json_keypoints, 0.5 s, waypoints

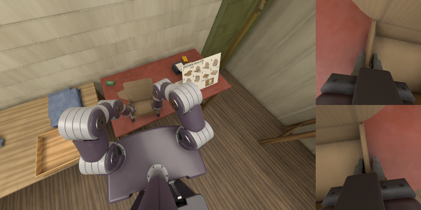R 455 -120 25, 50 -10 -86, 1 -99 12, 26. L 457 124 32, 50 -1 -86, 0 -100 1, 22. Base. Camera 1 -17 905, 44 -11 -89, -24 -97 0
{"right": {"points": [395.3, -108.1, 128.2, 454.8, -97.5, 22.0, 455.4, -142.9, 27.7]}, "left": {"points": [396.3, 124.3, 135.4, 456.7, 102.5, 31.9, 456.6, 144.7, 31.5]}, "base": [0.0, 0.0, 0.000]}

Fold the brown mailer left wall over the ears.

{"right": {"points": [390.6, -107.8, 117.3, 453.5, -98.7, 12.9, 453.7, -144.0, 19.1]}, "left": {"points": [395.6, 127.6, 132.5, 456.5, 113.6, 29.0, 456.4, 142.3, 29.1]}}
